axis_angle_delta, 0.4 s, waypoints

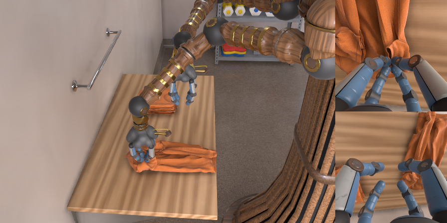R 503 -214 197, 0 14 -99, 72 68 9, 50, tips 0 -35 179, 35 0 179, 0 35 179, -35 0 179. L 666 44 61, 0 -7 -100, -69 72 -5, 7, tips 0 14 179, 11 0 180, 0 -13 181, -13 0 179. Base. Camera 471 1145 1080, 6 -82 -57, -100 -6 -3

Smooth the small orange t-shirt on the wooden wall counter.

right position: 0.0 0.1 -0.1; rotation: -0.36 -0.40 0.84 0.5; thumb: 0.0 0.0 0.0; index: 0.0 0.0 0.0; middle: 0.0 0.1 -0.1; ring: 0.0 0.0 0.0
left position: 0.1 -1.5 2.5; rotation: 1.00 -0.01 -0.02 1.7; gripper: 0.0; thumb: 0.0 -2.4 -1.6; index: -3.8 0.0 -2.9; middle: 0.0 3.8 -2.9; ring: 3.6 0.0 -2.6
base: 0.1 0.0 0.0
